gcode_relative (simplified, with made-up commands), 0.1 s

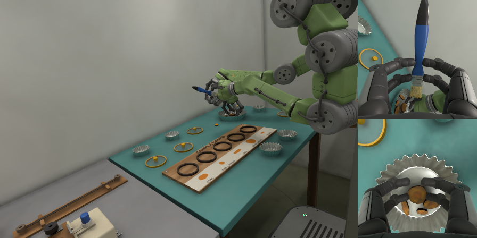R 540 -111 16, -4 -25 -97, -99 17 0, 18, tips 18 -20 128, 18 14 127, -18 25 130, -18 -25 130. L 513 139 206, 98 -2 -18, 15 -43 89, 10, tips 18 15 130, 18 -11 130, -18 -18 130, -18 19 130. Base. Camera -169 890 413, 75 -59 -30, -65 -74 -15

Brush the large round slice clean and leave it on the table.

T1 G91 G1 X-2.3 Y1.9 Z15.9 A0.0 B0.0 C0.5 S18.1
T2 G91 G1 X0.0 Y0.0 Z0.0 A0.0 B0.0 C0.0 S0.0
